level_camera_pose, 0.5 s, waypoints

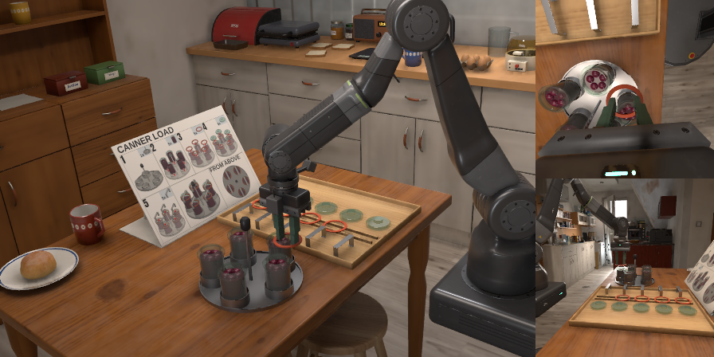R -4 652 1154, 1 100 0, 76 0 -65, 31. Base. Camera 1536, -3 40 92, 100 8 0
R499663538501600500576500435031 B500500500

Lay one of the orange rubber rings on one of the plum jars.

R471662524500600500576500435035
